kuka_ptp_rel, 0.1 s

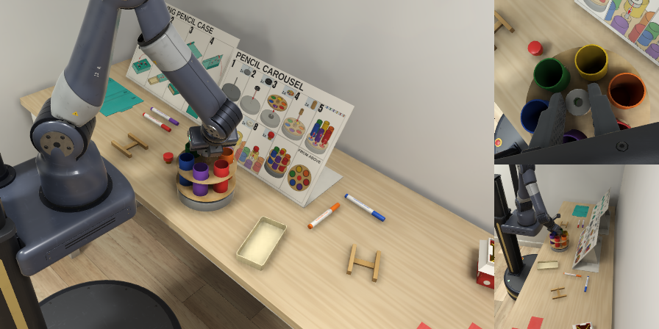R joints 44 30 114 44 55 -136, 366 -115 152, 29 51 -81, 87 -50 0, 27. Torso joints 538. Base. Camera -305 -831 907, 59 50 -63, 69 -72 7

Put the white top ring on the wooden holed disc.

GRIP(21.0)
